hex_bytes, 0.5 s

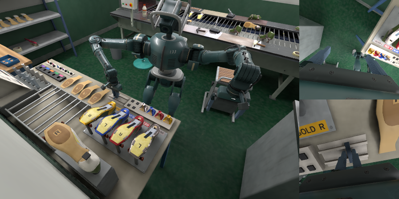R -238 793 790, 0 100 0, -85 0 52, 18. L 336 493 402, 0 100 0, -94 0 35, 110. Base. Camera 1620, 2 72 69, 100 -3 0

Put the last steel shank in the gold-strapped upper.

81F7EF6F78038127FFFED800800800800800800000800800800
